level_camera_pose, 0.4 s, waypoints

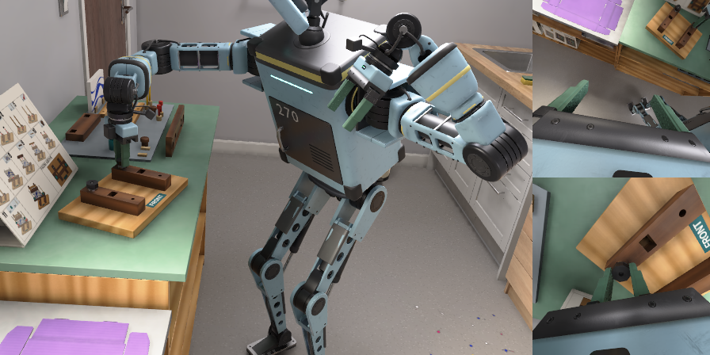R -360 681 1390, 0 100 0, 66 0 -76, 29. L 194 380 1079, -50 86 -8, -16 0 99, 110. Base. Camera 765, 4 45 89, 100 -8 0
R410670597500600500566500424029 L548595520450586492484500599110 B500500500

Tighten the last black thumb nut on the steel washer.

R410670597499600500493500400021
